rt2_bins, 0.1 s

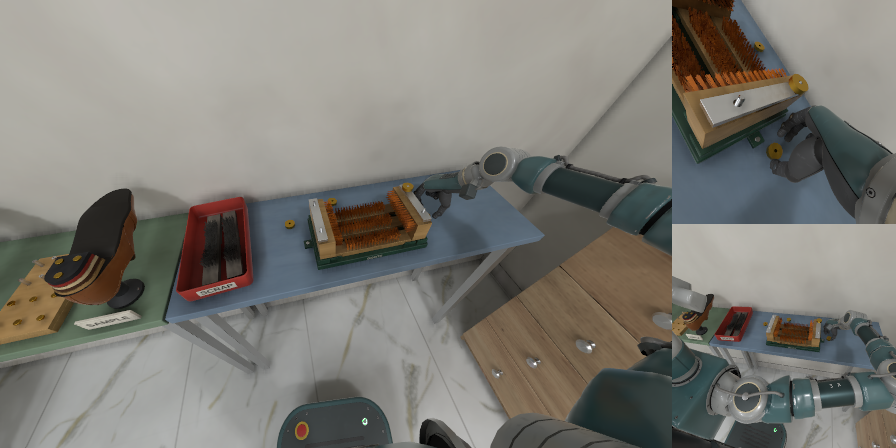R 565 -328 838, 0 1 -100, 80 60 0, 36, tips 15 21 125, 24 72 125, 6 72 126, -10 40 66, -22 39 60. Base. Camera 131 -13 1299, 66 -7 -75, -11 -99 0

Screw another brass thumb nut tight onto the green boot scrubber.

0 128 127 124 128 128 128 158 128 128 128 128 128 128 128 128 128 128 128 128 128 128 128 128 128 128
